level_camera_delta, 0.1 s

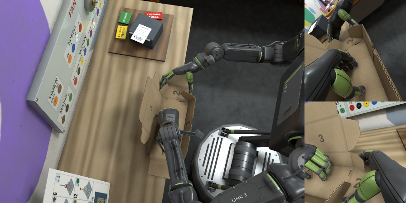R 110 1144 537, -24 61 -76, -97 -9 24, 96, tips 15 -8 122, 21 110 120, 4 112 121, -13 111 120, -28 108 100. L 87 1156 393, 0 100 0, -6 0 -100, 52, tips 15 -14 125, 21 -82 125, 4 -81 125, -12 -82 122, -27 -84 109. Base. Camera 1973, 1 92 39, 100 -1 0

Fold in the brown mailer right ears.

R499499500t500502501i500496502m500499502r500499501l500499501 L502511497500500499506t501504500i500500500m499496501r500500500l500500500 B500500500
